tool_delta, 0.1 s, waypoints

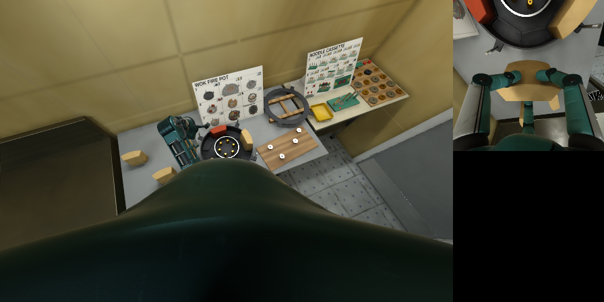R -174 708 371, -1 100 0, -35 0 -94, 40, tips 0 -23 149, 20 12 150, -33 19 152. Base. Camera 912, 0 91 41, 100 0 0

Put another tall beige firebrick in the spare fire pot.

R595472472500500522486t499514494i473496487m540477475 B500500500
